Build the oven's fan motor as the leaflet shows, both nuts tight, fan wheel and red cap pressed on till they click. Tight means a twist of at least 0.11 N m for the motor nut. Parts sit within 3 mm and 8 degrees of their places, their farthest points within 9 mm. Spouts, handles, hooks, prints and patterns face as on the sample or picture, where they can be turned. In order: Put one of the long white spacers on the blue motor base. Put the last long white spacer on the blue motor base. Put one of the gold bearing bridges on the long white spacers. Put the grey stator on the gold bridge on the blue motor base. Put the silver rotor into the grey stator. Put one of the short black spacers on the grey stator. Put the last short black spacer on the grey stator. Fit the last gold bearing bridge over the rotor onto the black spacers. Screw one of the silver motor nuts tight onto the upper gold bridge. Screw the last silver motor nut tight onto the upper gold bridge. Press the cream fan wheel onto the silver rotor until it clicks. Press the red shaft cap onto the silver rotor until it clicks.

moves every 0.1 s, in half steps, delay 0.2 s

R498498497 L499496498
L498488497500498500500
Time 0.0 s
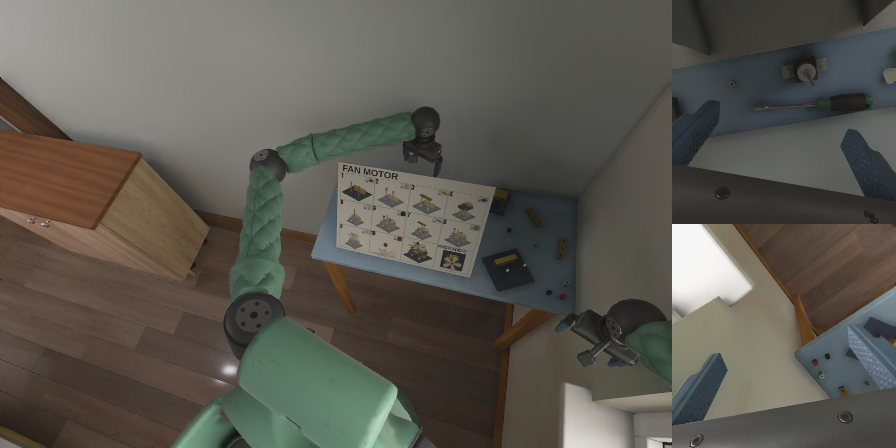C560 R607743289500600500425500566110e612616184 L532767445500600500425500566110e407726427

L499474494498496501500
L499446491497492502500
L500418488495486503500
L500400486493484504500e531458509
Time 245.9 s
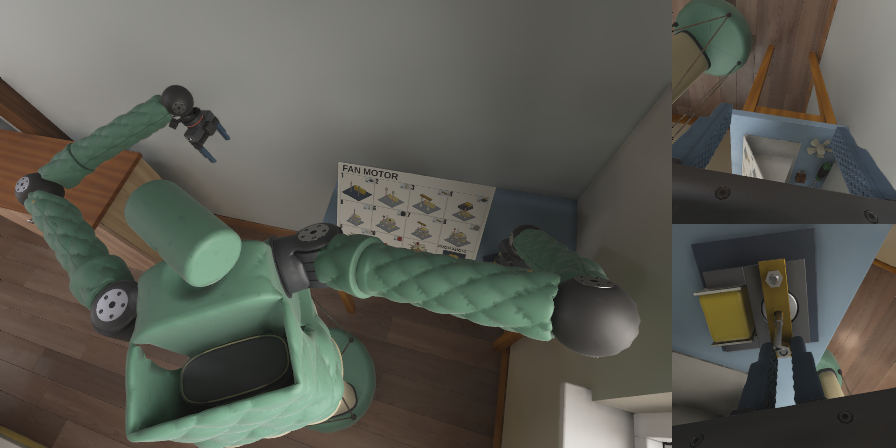C560 R594803361500600500530500405014e570651283 L363731456519598493536500593090e242697402

hold
hold
hold
hold
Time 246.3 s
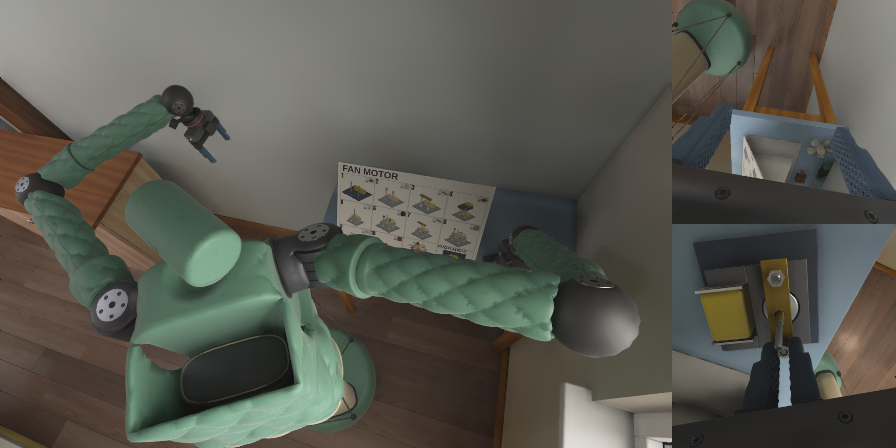C560 R594803361501600500530500405010e570651283 L363731456519598493536500593090e242697402

hold
R499498496500544500504
R499500496500590500500e507500515
R499500498500610500500
R499502498500612500500
R499502496500612500500e508500519
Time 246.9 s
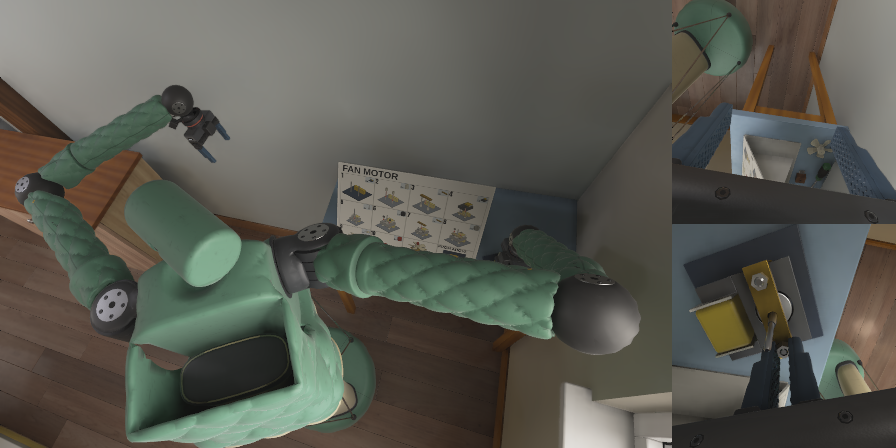C560 R594803361501600500500500400010e570651284 L363731456519598493536500593090e242697402

R499502496500612500500
R499502496500610500500
R499502496500614500500e507496520
R499502496500612500500
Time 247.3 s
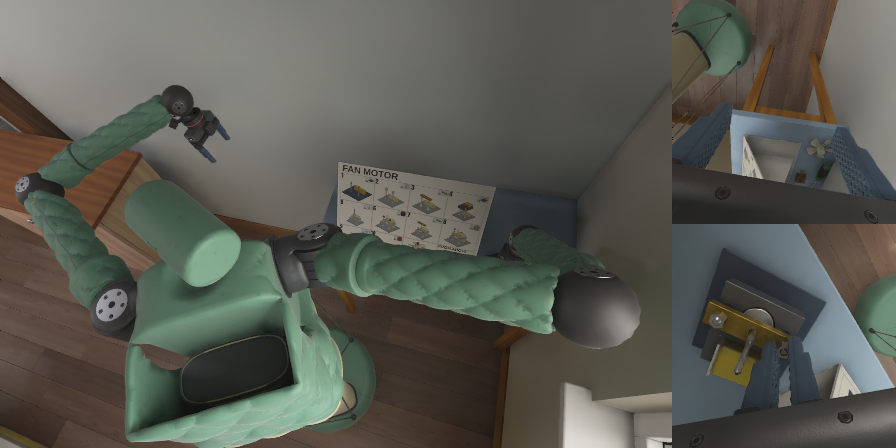C560 R594804361501600500428500430010e571649286 L363732456519598493536500593090e242697402

R499502496500610500500e508496522
R499502496500612500500
R497502497500614500500e508494525
R497502497500612500500
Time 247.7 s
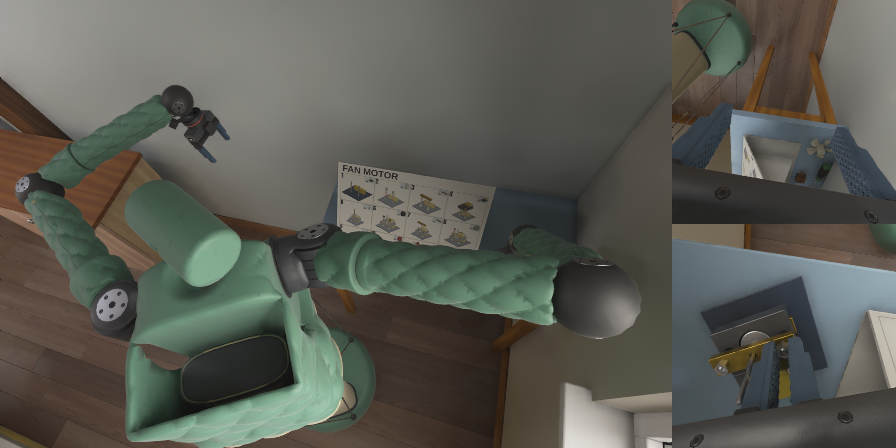C560 R594804361500600500400500503010e571647289 L363731456519598493536500593090e242697402

R496502495500610500500e508494528
R496502495500614500500
R496502495500614500500
R496502495500610500500e508490535
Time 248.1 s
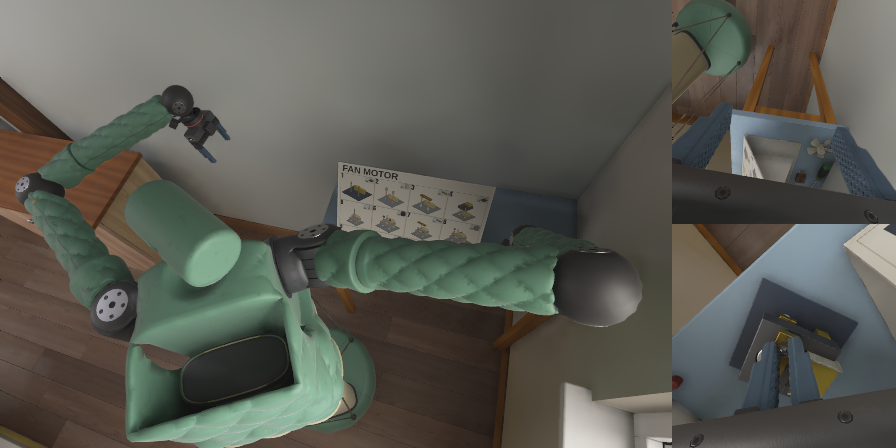C560 R594804361500600500433500574010e571644293 L363731456519598493536500593090e242697402

R497502497500610500500
R496502495500612500500
R497502497500610500500e506488542
R497502497500610500500
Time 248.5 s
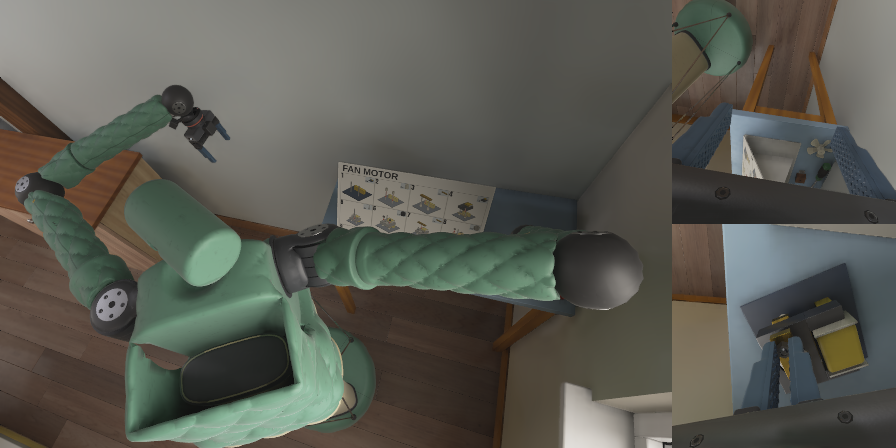C560 R594804361500600500509500600010e571641298 L363731456519598493536500593090e242697402

R497502497500610500500
R497502497500612500500e507484557
R497502497500604500500
R497502497500580500500
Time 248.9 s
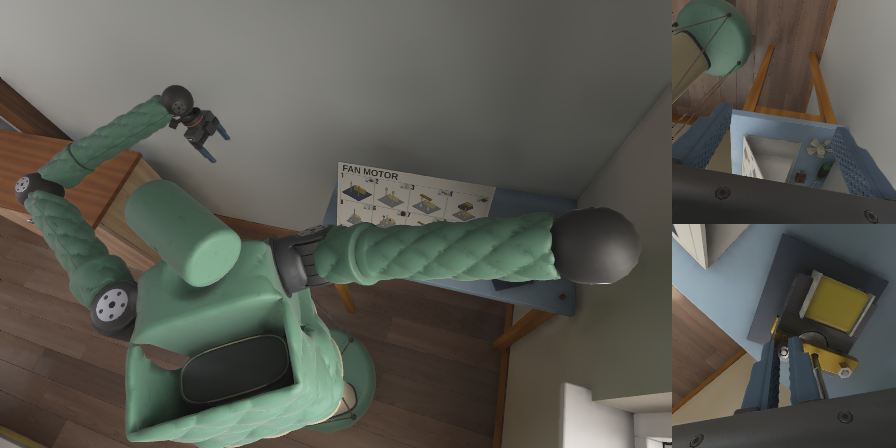C560 R594804361500600500578500563010e572637307 L363731456519598493536500593090e242697402

R497502497500554500500
R497502497500540500500e506498535
R497502497500536500500
R497502497500536500500
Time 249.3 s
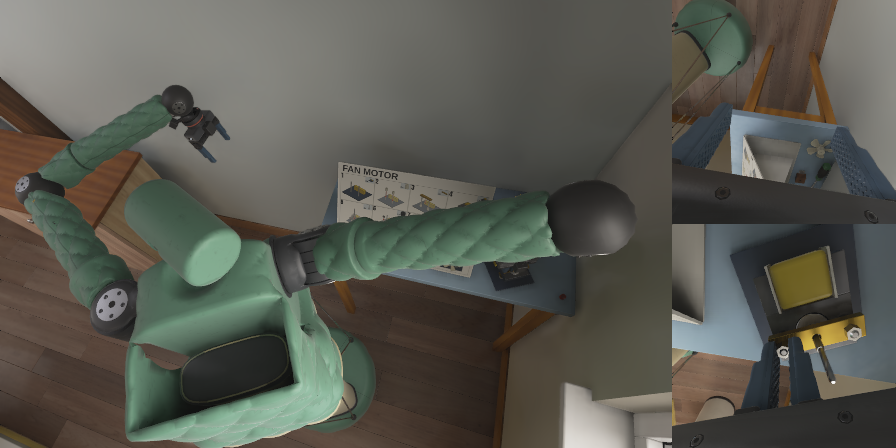C560 R594804361500600500600500508010e571633315 L363732456519598493536500593090e242697402

R497502497500534500500e503490563
R497500497500524500500e501488567
R499498498500510500510
R499498498500502500504
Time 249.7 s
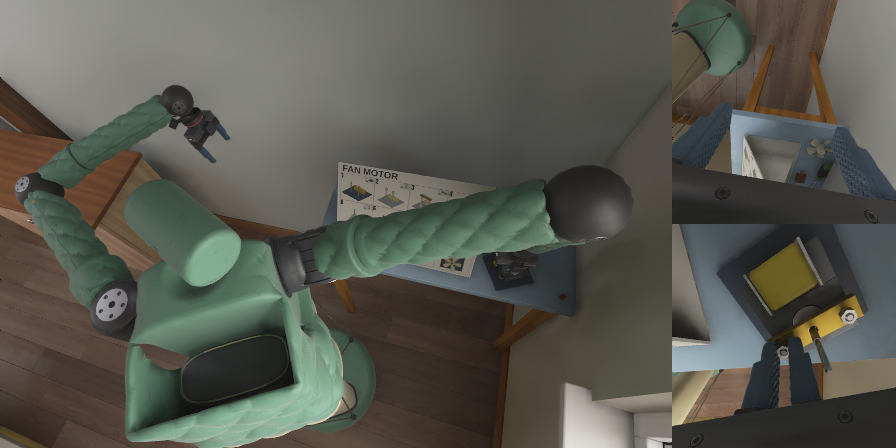C560 R594804361500600500598500483010e571631322 L363731456519598493536500593090e242697402

Re502500524
hold
R497496497
hold
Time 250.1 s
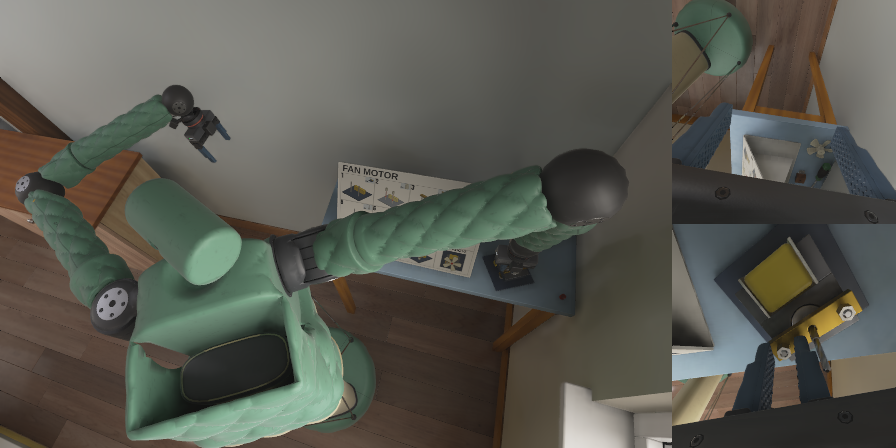C560 R594804361500600500598500478014e571629326 L363731456519598493536500593090e242697402

hold
R497498497500454500500e506514476
R499498496500410500500
R500496497500390500500
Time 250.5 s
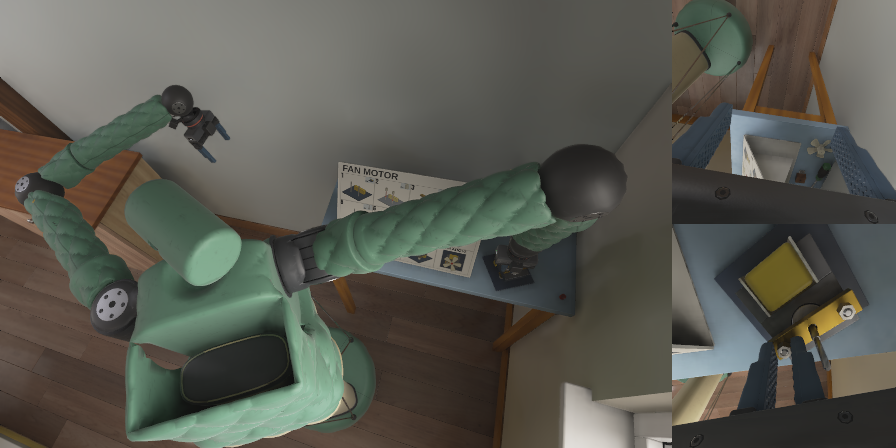C560 R594804361500600500598500481014e571629327 L363731456519598493536500593090e242697402

R499496496500392500500
R499496498500388500500e506530442
R499498498500388500500
R499498498500390500500
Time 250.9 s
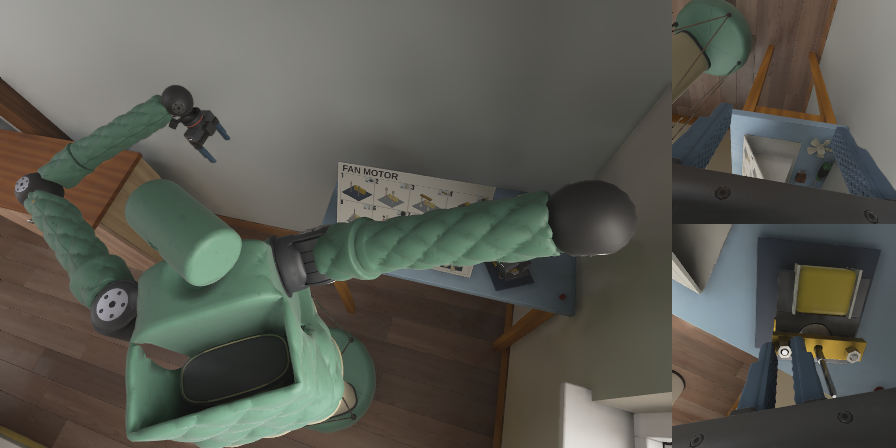C560 R594804361500600500583500556014e571633314 L363731456519598493536500593090e242697402

R499498498500390500500e504528458
R499496498500388500500
R497496497500392500500
R497496497500388500500
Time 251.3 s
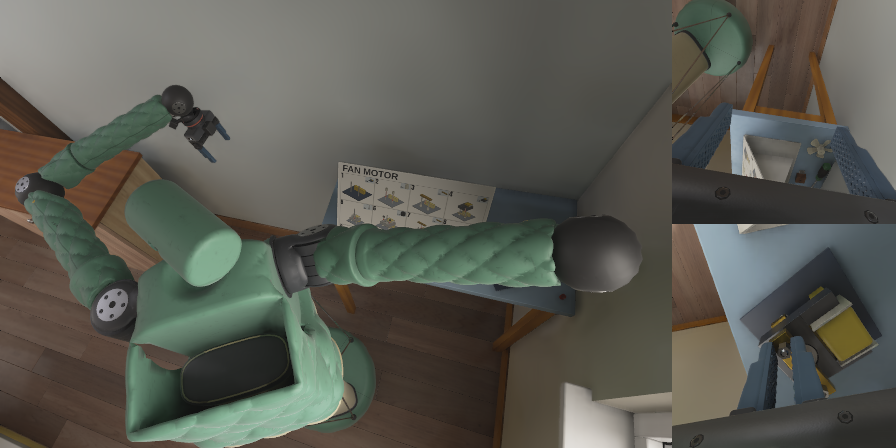C560 R594804361500600500517500599014e571639303 L363732456519598493536500593090e242697402

R497498497500390500500e505526475
R500498497500388500500
R500498497500390500500
R499496498500390500500e504520483
